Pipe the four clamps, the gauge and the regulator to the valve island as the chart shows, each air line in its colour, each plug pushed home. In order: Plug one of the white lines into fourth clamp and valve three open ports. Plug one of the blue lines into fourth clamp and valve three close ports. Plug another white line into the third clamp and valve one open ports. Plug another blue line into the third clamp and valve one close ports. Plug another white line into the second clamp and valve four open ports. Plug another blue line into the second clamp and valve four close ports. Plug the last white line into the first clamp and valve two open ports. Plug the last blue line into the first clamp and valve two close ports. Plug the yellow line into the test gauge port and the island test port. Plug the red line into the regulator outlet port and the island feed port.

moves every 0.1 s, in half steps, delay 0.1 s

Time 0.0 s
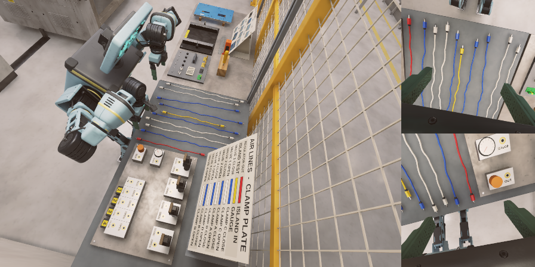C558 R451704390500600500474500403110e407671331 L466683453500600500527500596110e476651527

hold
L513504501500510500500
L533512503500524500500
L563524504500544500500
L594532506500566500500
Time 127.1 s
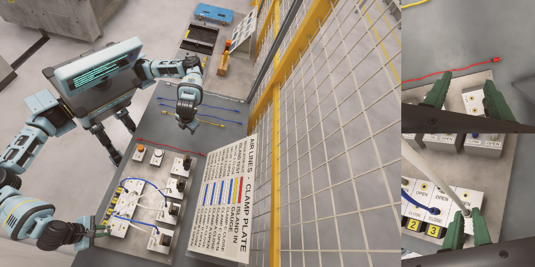C558 R433736266556582513522500402014e337695302 L510710383514598514572500431052e511670452

R532524512 L527486550522584468500e504486545
R530524512 L524488542516576468500e506490555
R523518511 L518494532508558476500
R515512507 L512496521505540483500
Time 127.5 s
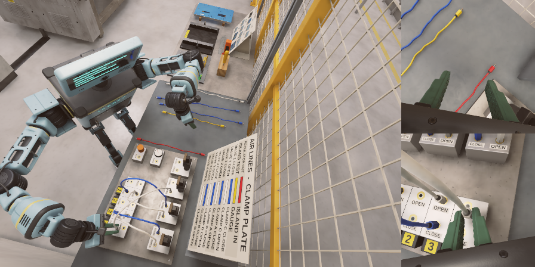C558 R440741269556582513522500402014e342696301 L516708393544589511522501402057e512666461

L504498511504520492500
R503502501 L501498502501506497500
hold
R500500500
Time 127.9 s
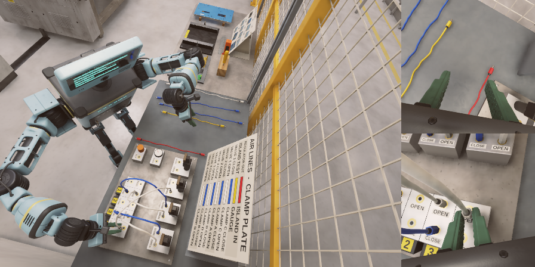C558 R441742269556582513521500402014e344697301 L517707395550587506509501400057e513667466

hold
R505500502498500501500
R510500503
R512500504
R509500501
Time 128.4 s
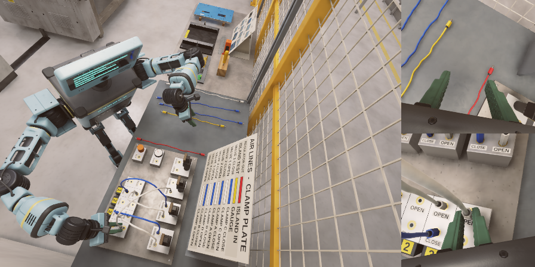C558 R442742270556582512522500402014e345697301 L517707395550587506509501400057e512667466

hold
R500502500
R501506502
R500510500
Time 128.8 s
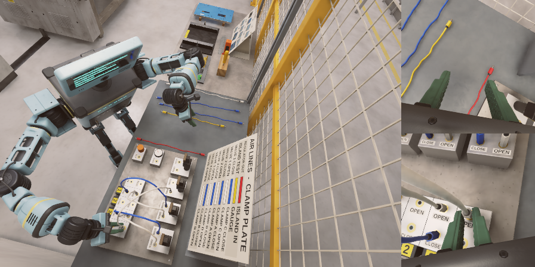C558 R443743270556582512521500402014e346697301 L517707395550587506509501400057e512667466

R500512500e502500499
R500512500e500498500
R500512500
R500516500
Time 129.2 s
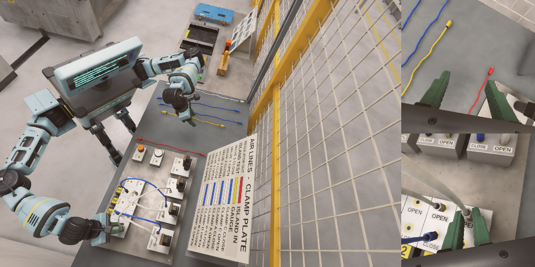C558 R443744270556582512521500402014e346697301 L517707395550587506509501400057e512667466

R500520500
R500520500
R500522500
R500526500
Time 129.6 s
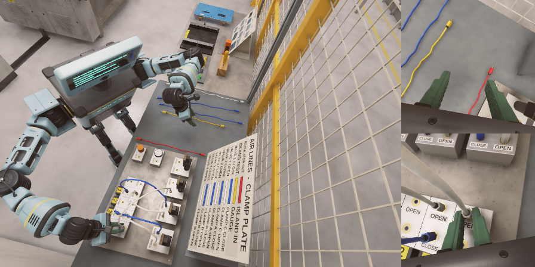C558 R443745270557581512521499402014e345698301 L517707395550587506509501400057e512667466

R498530501
R498534501
R498536501
R501502497501500502500
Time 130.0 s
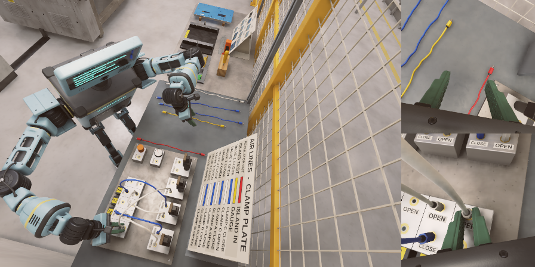C558 R443747270558581512521499402014e345699301 L517707395550587506509501400057e513667466

R499502498
hold
R500502500499500503500
hold
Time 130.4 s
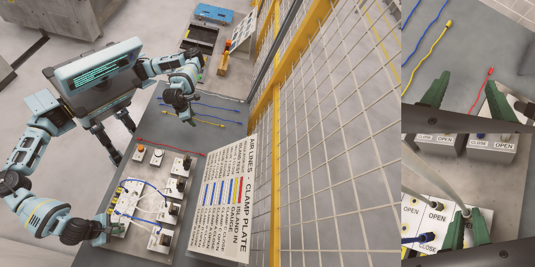C558 R443747270557581512522500402014e345699301 L517707395550587506509501400057e513667466

hold
R500502500501500502510
hold
R500502500499500503506
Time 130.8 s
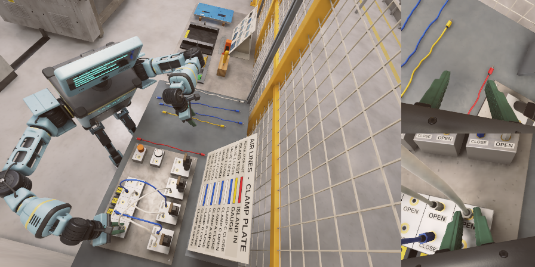C558 R443747270556582513522500402024e345699301 L517707395550587506509501400057e512667466

R497500499
R493494498
R478486491
R462476484500500500503
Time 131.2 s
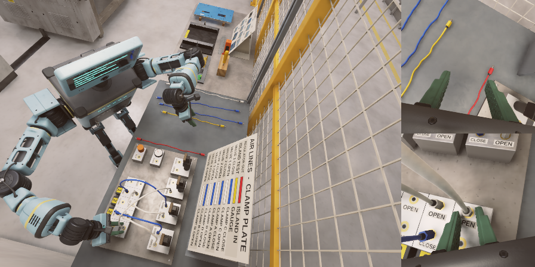C558 R442746269555582512522500402024e345699301 L517707395550587506509501400057e512667466

R446466482
R439460491500500500504
R441462513500504504500
R448466545498508511506e442474511 Le500500500
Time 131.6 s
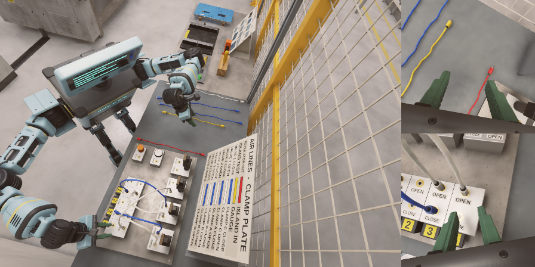C558 R432740267556582512522499402031e337697302 L517707395550587506509501400057e512667466

R455464587496514523500
R464466620494520534506
R469468642494524541500
R476472648497526544506e530450502
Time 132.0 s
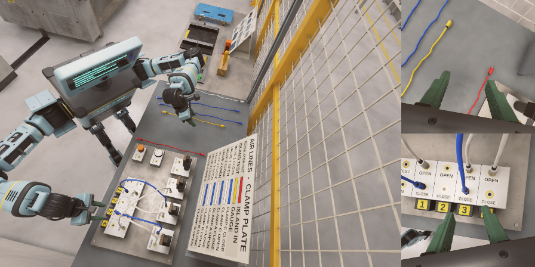C558 R422732288540592503510499400043e326691304 L517707395550587506509501400057e512667466

R478474649498528546500e558440500
R481474650500528547505e582436502
R482474654504528545500e596436507
R485476650506526545504e606438514
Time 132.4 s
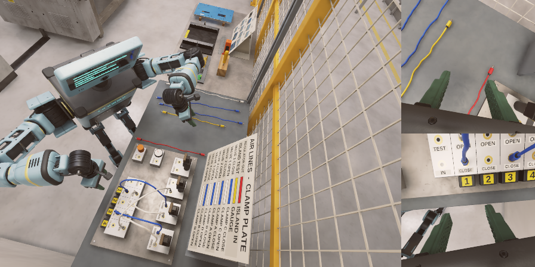C558 R418727320508600499490499401054e336680305 L517707395550587506509501400057e512667466

R488482628506522538500e599450519
R492486599507518530500e578462520
R495492555504510518500
R499498520
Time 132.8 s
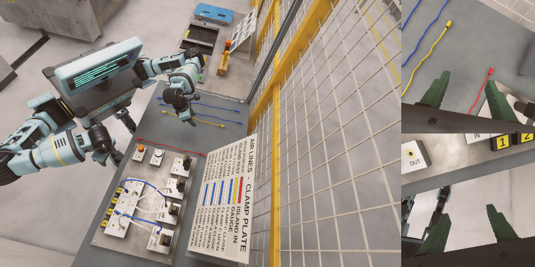C558 R416723343485599502476499403058e355668308 L517707395550587506509501400057e512667466

hold
hold
B500500501
B501503508
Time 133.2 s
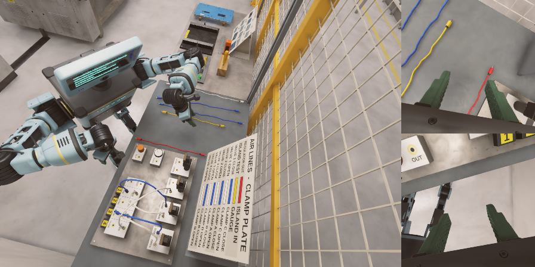C558 R416723345482598504475499403058e357668308 L517707395550587506509501400057e512667466

B501509521
B502516537
B503522551
B504527561
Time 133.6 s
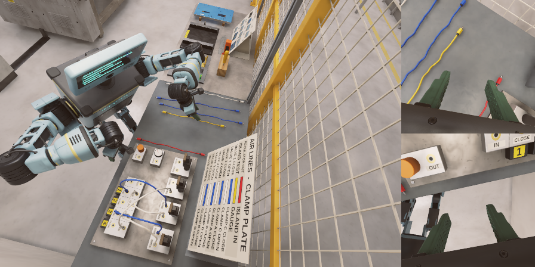C558 R426723351482598503482499402058e368668309 L524707408549587510517501401057e514667476

B504530568
B503531572
B503530572
B503529568
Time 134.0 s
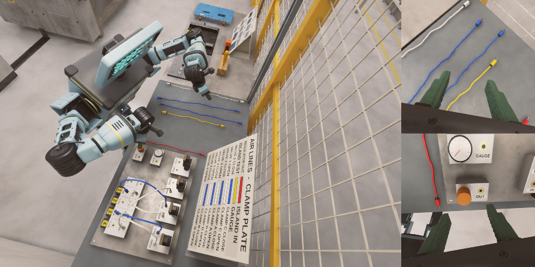C558 R454723371481598499503499400058e403668318 L538707447546587519537501407057e514667510

B503526561
B503521551
B502516538
B501509523
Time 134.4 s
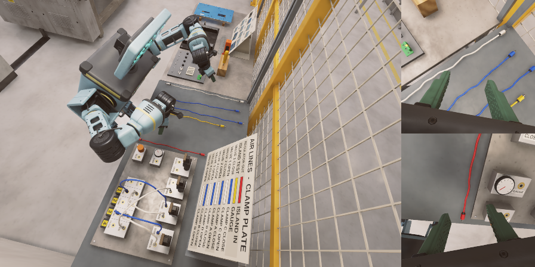C558 R473723392482598495520499402058e435668332 L542707481542587527552501415057e508667541

hold
hold
hold
hold
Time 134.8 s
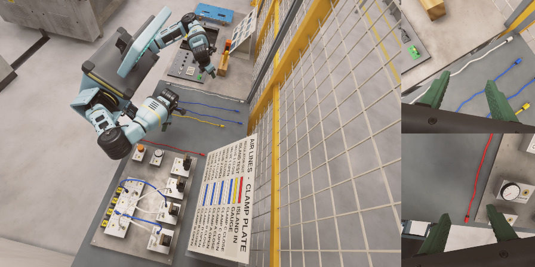C558 R475723395482598495522499403058e441668335 L542707485541587528554501416057e505667547

hold
hold
hold
R496504518500506504500 L513506489503508497500
